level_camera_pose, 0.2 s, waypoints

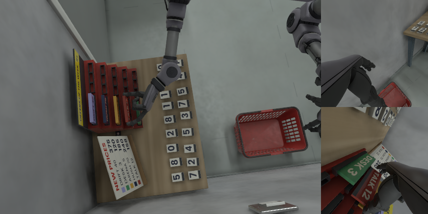R -138 995 232, -98 17 -11, 13 12 -98, 96, tips 14 1 126, 28 128 112, 5 122 123, -11 33 67, -26 32 63. L 549 915 186, -6 98 18, 3 -18 98, 96, tips 15 12 123, 26 -105 124, 5 -106 125, -16 -106 122, -40 -102 103. Base. Camera 1101, 0 98 22, 100 0 0
R466749308402517489513512402096t500500500i500500500m500500500r500500500l500500500 L637729296494598518503482598096t500500500i500500500m500500500r500500500l500500500 B500500500

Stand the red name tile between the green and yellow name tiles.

R466749308402517491511511401093t500512501m500489504
